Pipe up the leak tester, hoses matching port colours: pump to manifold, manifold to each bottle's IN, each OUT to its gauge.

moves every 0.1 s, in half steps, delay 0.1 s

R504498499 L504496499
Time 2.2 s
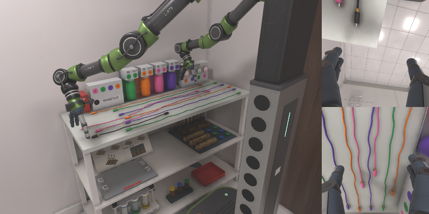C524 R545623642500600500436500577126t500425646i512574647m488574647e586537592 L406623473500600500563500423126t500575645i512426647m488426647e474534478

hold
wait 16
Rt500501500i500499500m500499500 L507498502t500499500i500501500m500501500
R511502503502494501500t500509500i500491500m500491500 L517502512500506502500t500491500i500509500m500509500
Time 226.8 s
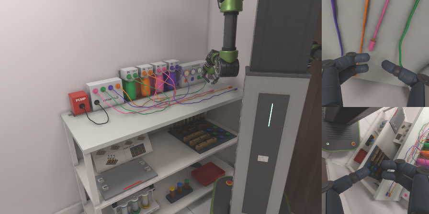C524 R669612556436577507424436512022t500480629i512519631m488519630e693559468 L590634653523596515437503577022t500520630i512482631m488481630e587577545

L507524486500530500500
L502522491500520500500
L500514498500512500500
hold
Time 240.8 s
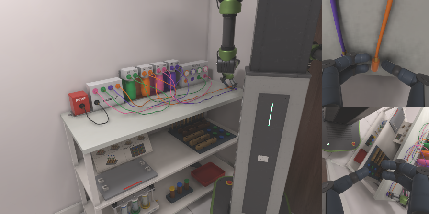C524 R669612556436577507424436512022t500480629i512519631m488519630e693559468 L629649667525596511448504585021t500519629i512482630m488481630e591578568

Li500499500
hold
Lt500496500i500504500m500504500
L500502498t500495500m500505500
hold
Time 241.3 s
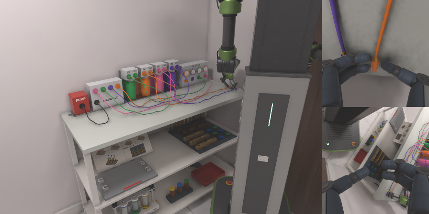C524 R669612556436577507424436512022t500480629i512519631m488519630e693559468 L629649667525596511448504585016t500517629i512484630m488483630e591578568

Lt500496500i500504500m500505500
Lt500496500i500504501m500505500
Lt500498500i500504501m500505500
Lt500500501i500499501m500501500
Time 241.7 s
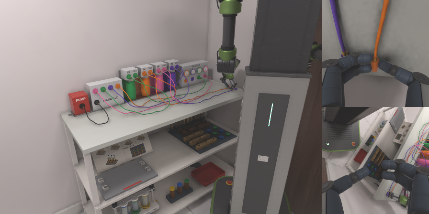C524 R669612556436577507424436512022t500480629i512519631m488519630e693559468 L629649667525596511448504585009t500513629i512487630m488487631e591578568

Lt500494496i500503498m500504497
Lt500488492i500507496m500509495
Lt500484488i500511493m500512492
Lt500486490i500511494
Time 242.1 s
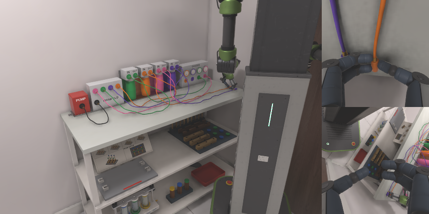C524 R669612556436577507424436512022t500480629i512519631m488519630e693559468 L629649666525596511448504585006t500511627i512487630m488487631e591578568

Lm500513492
Lt500488493i500512494m500513493
hold
hold
hold
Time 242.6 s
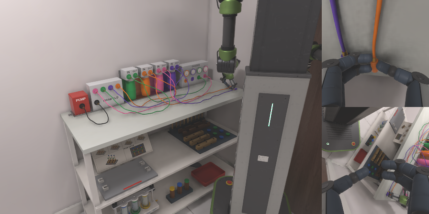C524 R669612556436577507424436512022t500480629i512519631m488519630e693559468 L629649666525596511448504585005t500510626i512487630m488488631e591578568

L498498499
L496482501502498500500
L492460502502492500500
L483438508502480501500
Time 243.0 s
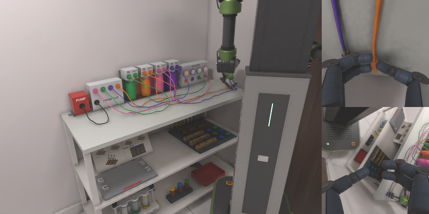C524 R669612556436577507424436512022t500480629i512519631m488519630e693559468 L628646667525596512446503584005t500510626i512487630m488487631e590578567

L474424513500470502500
L463424517500460502500
L455432519500456502500
L446442515500452502500
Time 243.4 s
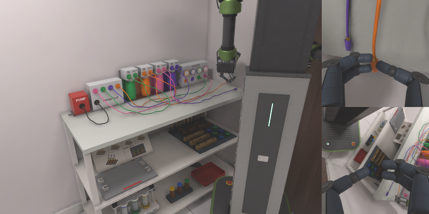C524 R669612556436577507424436512022t500480629i512519631m488519630e693559468 L623634670521596518430502571005t500510626i512487630m488487631e591578568

L437450513499452502500
L428456509499452502500
L421462507499452502500
L409468500498452500500
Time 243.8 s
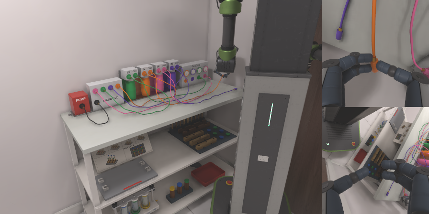C524 R669612556436577507424436512022t500480629i512519631m488519630e693559468 L611626672514596522412502547005t500510626i512487630m488487631e591578570

L400474494496452501500
L387484485496454501500
L379496478496454501500
L375510471496454501500
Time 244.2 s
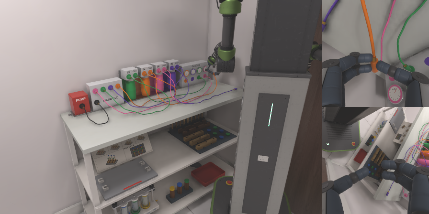C524 R669612556436577507424436512022t500480629i512519631m488519630e693559468 L591622670508597523402503520005t500510626i512487630m488487631e589578569

L376520467496452501500
L383530467497452503500
L392536471497452505500
L406540480497452505500
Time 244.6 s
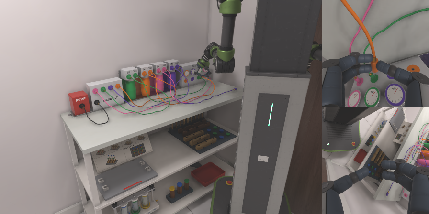C524 R669612556436577507424436512022t500480629i512519631m488519630e693559468 L570627665500597523400502491005t500510626i512487630m488487631e587578568

L419540489497454505500
L433536502499456504500
L445532511499462502500
L459522516500470502500
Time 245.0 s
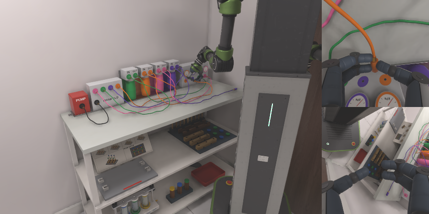C524 R669612556436577507424436512022t500480629i512519631m488519630e693559468 L557634664493598521406500465005t500510626i512487630m488487631e585577573

L473514517500478500500
L486506510
hold
hold
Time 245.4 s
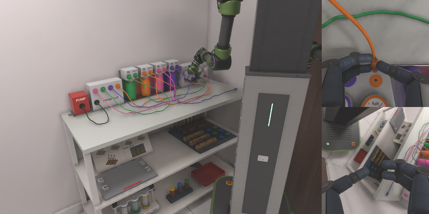C524 R669612556436577507424436512022t500480629i512519631m488519630e693559468 L553636667491598520410500456005t500510626i512487630m488487631e585576578

hold
hold
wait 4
L494500510
L486500520
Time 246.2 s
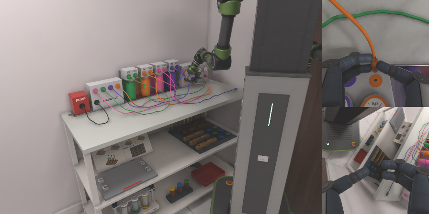C524 R669612556436577507424436512022t500480629i512519631m488519630e693559468 L553636667491598520410500456005t500510626i512487630m488487631e584576578

L482500527
L481500525
L485498522
L488498517
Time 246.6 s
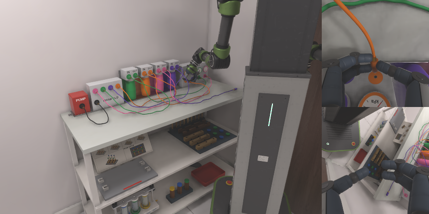C524 R669612556436577507424436512022t500480629i512519631m488519630e693559468 L550636671491598520410500456005t500510626i512487630m488487631e583575583

L489498515
L489498515
L488498517
L484498520
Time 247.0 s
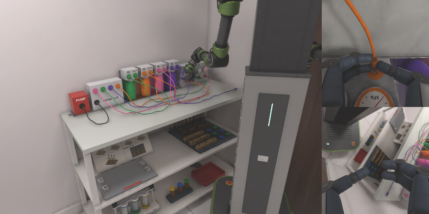C524 R669612556436577507424436512022t500480629i512519631m488519630e693559468 L549636674491598519410500456005t500510626i512487630m488487631e582574587

L480498530
L476498537
L478498534
L484496527
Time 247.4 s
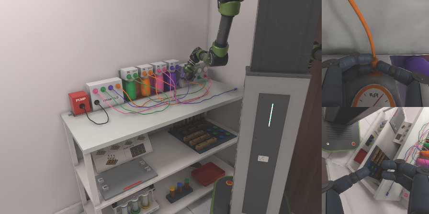C524 R670612555436577507424436512022t500480629i512519631m488519630e693559468 L547636676491598518410500456005t500509626i512487630m488487631e582573590

L491496515502500501500
L499498504
L503498497
L505498495
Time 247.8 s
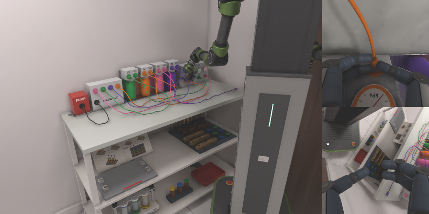C524 R669612555436577507424436512022t500480629i512519631m488519630e694559468 L547636676490598519410500456005t500510626i512487630m488487631e582573588

hold
hold
hold
Lt500490494i500511494m500512493
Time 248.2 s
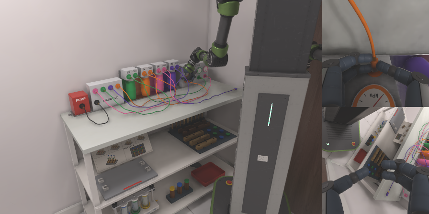C524 R669612556436577506424436512022t500480629i512519631m488519630e693559468 L547636676490598520410500456005t500510626i512487630m488487631e582574588

Lt500497499i500504497m500505496
Lt500507502i500497499m500497498
Lt500510503i500494500m500494499
Lt500510503i500494500m500493500
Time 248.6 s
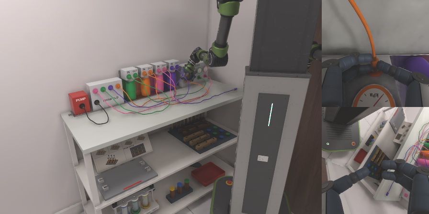C524 R669612556436577507424436512022t500480629i512519631m488519630e693559468 L548636676490598519410500456009t500513627i512486630m488487630e582574588

Lt500507503m500495501
Lt500502501
hold
L503488495500502500500
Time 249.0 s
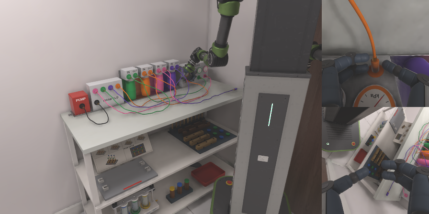C524 R669612556436577507424436512022t500480629i512519631m488519630e693559468 L548636676490598519410500456022t500520630i512481630m488481630e582574588

L512472489500504500500i500501500
L528456479500512500500
L547448472502524500500
L566450465502536500500
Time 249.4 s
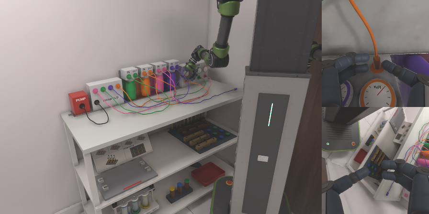C524 R669612556436577506424436512022t500480629i512519631m488519630e693559468 L552630673492598520407500462022t500520630i512482630m488481630e584575583

L578458466502544500500
L586470466501546498500
L593482469501548498500
L598490472501548498500
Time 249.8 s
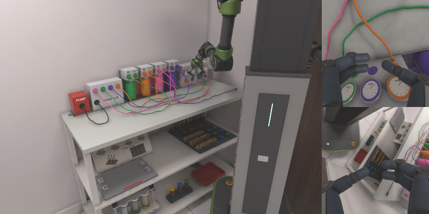C524 R669612556436577507424436512022t500480629i512519631m488519630e693559468 L567624667498597522401501489022t500520630i512482630m488481630e587578571

L604498472502548500500
L611504473501548498500
L619510473501548498500
L623514474503548497500
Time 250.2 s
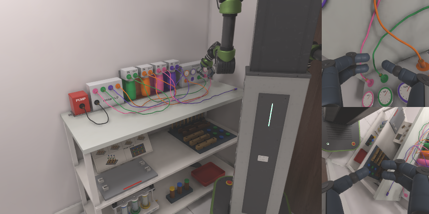C524 R669612556436577507424436512022t500480629i512519631m488519630e693559468 L586625663505597523402501518022t500520630i512482630m488481630e587578562

L630518474503546497500
L630522476503546497500
L628522477501546496500
L623522480501548496500
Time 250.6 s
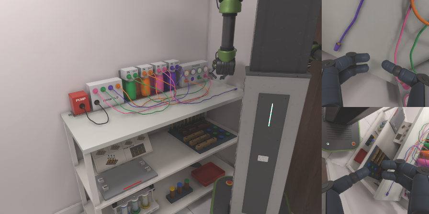C524 R669612556436577507424436512022t500480629i512519631m488519630e693559468 L609628659512597522411501545022t500520630i512482630m488481630e587578558

L613520482501548496500
L599520486501548496500
L583520486501548496500
L565522488501546496500
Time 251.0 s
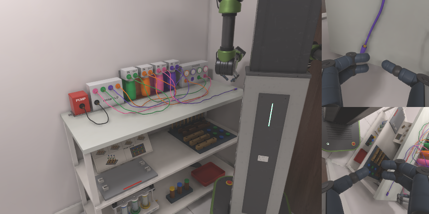C524 R669612556436577507424436512022t500480629i512519631m488519630e693559468 L628632656520596517428502569022t500520630i512482630m488481630e587578559

L547526490501542496500
L532528494499534496500
L516526496500526498500
L506520499500516500500
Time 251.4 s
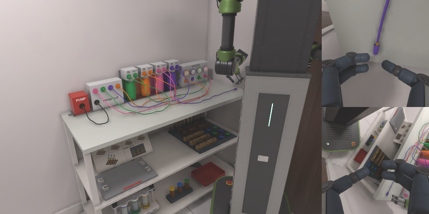C524 R669612556436577507424436512022t500480629i512519631m488519630e693559468 L635637654525596512445504583022t500520630i512482630m488481630e587578559

hold
hold
hold
L498512499
L498526500500498500500
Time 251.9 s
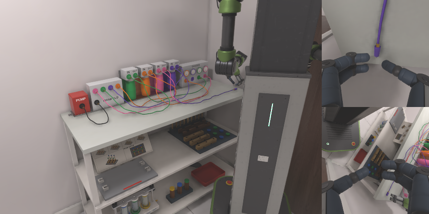C524 R669612556436577507424436512022t500480629i512519631m488519630e693559468 L635638654525596511448503585022t500520630i512482630m488481630e587578559

L496538501
L496538501
L498534499
L498528499
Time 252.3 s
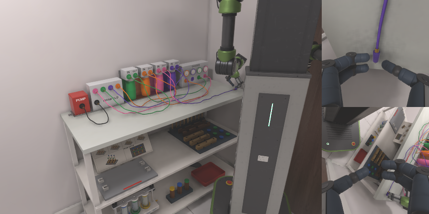C524 R669612556436577507424436512022t500480629i512519631m488519630e693559468 L635645655525596511447504585022t500520630i512482630m488481630e587578559

L500524498
L500518500
L500512500
hold
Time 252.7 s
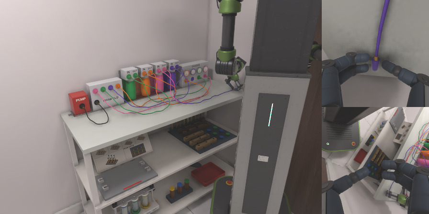C524 R669612556436577507424436512022t500480629i512519631m488519630e693559468 L635649655525596511447503585022t500520629i512482630m488481630e588578560

L500502498500498498500
hold
Li500499501
L500502498500500500500t500496500i500503500m500504500
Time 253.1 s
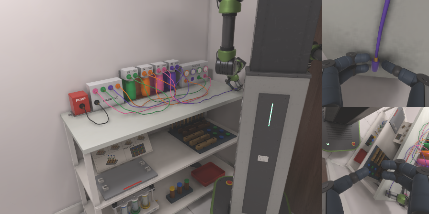C524 R669612556436577507424436512022t500480629i512519631m488519630e693559468 L635649655525596512447504584021t500520629i512482630m488481630e588578560

Lt500495500i500504500m500505500
hold
Lt500495500i500504500m500505500
Lt500496500i500504501m500505500
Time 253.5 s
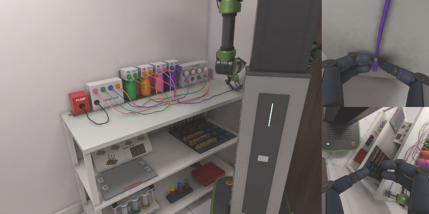C524 R669612556436577507424436512022t500480629i512519631m488519630e693559468 L635649655525596512447504584013t500515629i512485630m488485630e588578560

Lt500496500i500504501m500505500
Lt500501500i500504501m500499500
Lt500497498i500501499m500503498
hold
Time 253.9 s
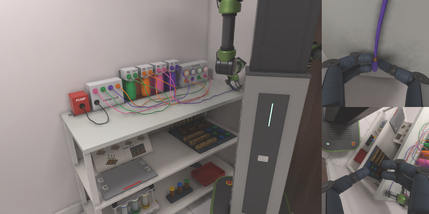C524 R669612555436577507424436512022t500480629i512519631m488519630e693559468 L635649654525596512447504584009t500514630i512488630m488487631e588578560

L498502500t500495497i500501499m500504498
Lt500495498
Lt500495498i500503500m500504499
Lt500495498i500503499m500505498
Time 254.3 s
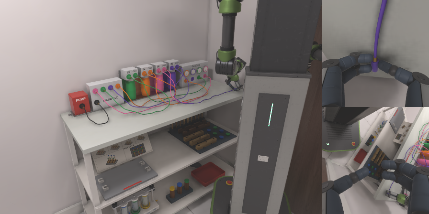C524 R669612556436577507424436512022t500480629i512519631m488519630e693559468 L635649655525596512447504584008t500513629i512488630m488487631e588578560

Lt500494498i500504499
L500498500
L498482500500496500500t500494497i500505498m500506497
L496464501500492500500
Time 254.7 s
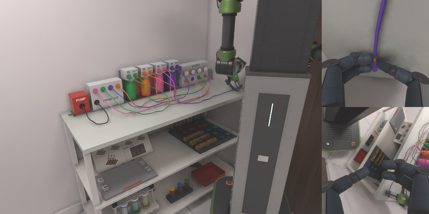C524 R669612556436577507424436512022t500480629i512519631m488519630e693559468 L635649655525596512447504584008t500512629i512487630m488487631e588578560

L491448504502480501500t500493495i500506497m500508496
L485446506502470501500t500492495
L480450511500460502500i500507497
L475458514500456502500t500492495i500507496m500509495
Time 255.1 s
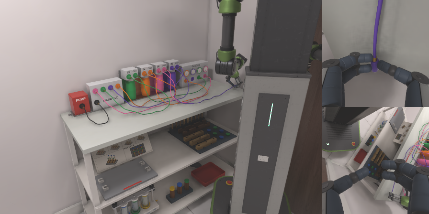C524 R669612556436577507424436512022t500480629i512519631m488519630e693559468 L633640656523596516436503577007t500511628i512487630m488487631e588578560

L467466518500452502500i500508496
L462472520501452504500
L454474524499452504500t500491495m500510495
L447476526499454504500
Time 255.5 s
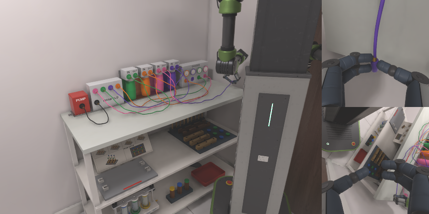C524 R669612556436577507424436512022t500480629i512519631m488519630e693559468 L627634659516596522417501555006t500511628i512488630m488487631e590578563

L437478528499454502500
L427480528499454502500
L413482532499452502500
L401484533499452502500
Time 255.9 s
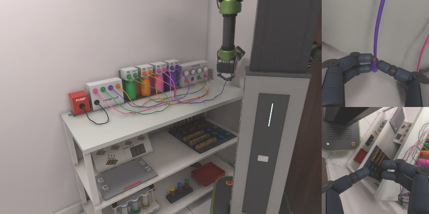C524 R669612556436577507424436512022t500480629i512519631m488519630e693559468 L616631664508597524405501530006t500511628i512488631m488487631e591578568

L388488532497454503500
L378492530497454503500t500490494i500509495m500510494
L374500523496454501500m500511494
L375508518498452500500m500510494
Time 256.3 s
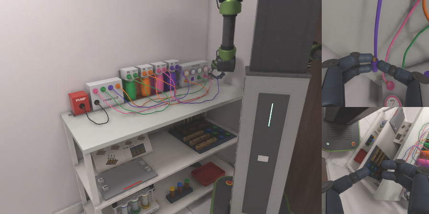C524 R669612556436577507424436512022t500480629i512519631m488519630e693559468 L596629670500597524400500501006t500511627i512488631m488487631e591577574

L385518512498452500500t500489493i500510494m500512493
L398524511498454500500t500488492i500511494m500513493
L418526512498458500500t500486491i500513493m500514492
L436524516498462500500
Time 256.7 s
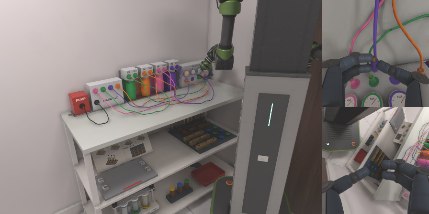C524 R669612556436577507424436512022t500480629i512519631m488519630e693559468 L576632672495598521404500473006t500510627i512488631m488487631e588576580

L455520517498470500500t500489493i500511494m500513493
L471514517500478502500t500492496i500509495m500510494
L484506512
hold
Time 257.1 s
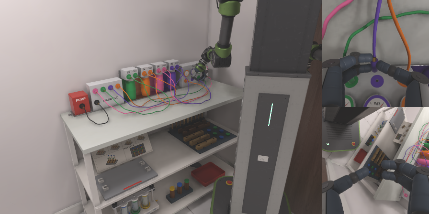C524 R669612556436577507424436512022t500480629i512519631m488519630e693559468 L568636676491598519410500456006t500510627i512487631m488487631e587574587

Lt500491495
hold
hold
hold
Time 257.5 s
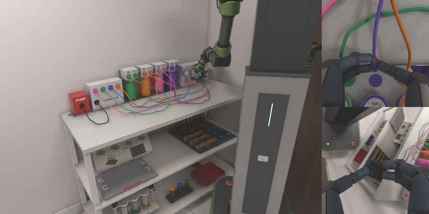C524 R669612556436577507424436512022t500480629i512519631m488519630e693559468 L567636676490598520410500456006t500510627i512487631m488487631e587574587

L496498507500498500500
L490498517
L483498525
L481500523500498498500
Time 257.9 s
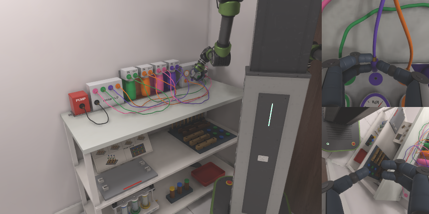C524 R669612556436577507424436512022t500480629i512519631m488519630e693559468 L566636679490598519411500455006t500510627i512487631m488487631e587573590

L484498520
L487498515
L491498513
L489498515
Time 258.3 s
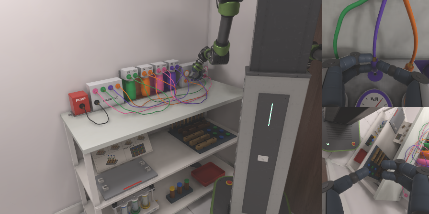C524 R669612556436577507424436512022t500480629i512519631m488519630e693559468 L563636682491598519411500454006t500510627i512487631m488487631e586571594

L488498517
L484498520
L480496530t500490494i500510494m500511493
L476498535t500489493i500511494m500512493
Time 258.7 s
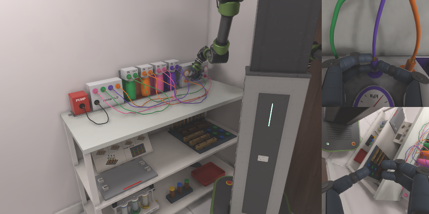C524 R669612555436577507424436512022t500480629i512519631m488519630e693559468 L562636684491598518411500454005t500510627i512487631m488487631e585570597

L477498532t500488492i500513493m500514492
L485498524t500487492i500513492
L493498512
L500498502
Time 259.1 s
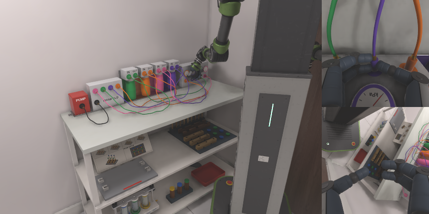C524 R670612555436577507424436512022t500480629i512519631m488519630e694559468 L561636685490598519411500455005t500509626i512487631m488487631e585569599

L503498495
L504498493
L504498493
hold
